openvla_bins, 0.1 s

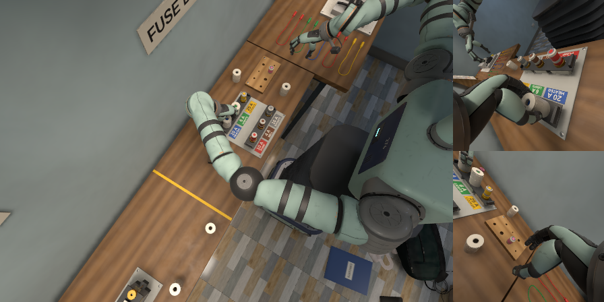R 293 -387 869, -2 30 95, -93 -36 9, 47, tips 12 10 105, 18 69 106, 3 69 106. L 2 -122 859, -2 30 95, -88 45 -16, 33, tips 12 -17 104, 18 -63 105, 3 -62 105. Base. Camera 860, 2 -30 -95

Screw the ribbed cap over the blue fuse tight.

128 128 128 128 128 128 149 128 128 128 128 128 128 128 128 128 128 128 128 128 118 95 136 128 131 128 128 126 128 128 126 128 128 128 128
